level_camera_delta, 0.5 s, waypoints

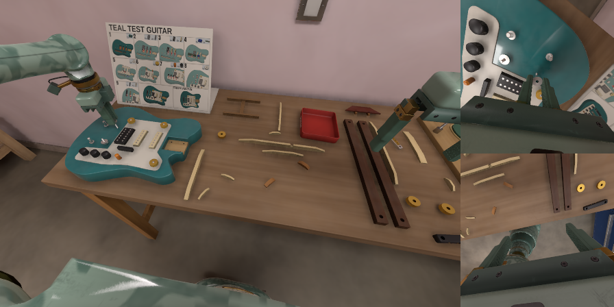R 317 237 197, 0 100 0, 98 0 -17, 110. L -404 412 472, 0 100 0, -10 0 100, 19. Base. Head 10 52. Camera 1358, 0 79 62, 100 0 0

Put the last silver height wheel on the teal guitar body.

R500500500 L500512500500500500481 E500500
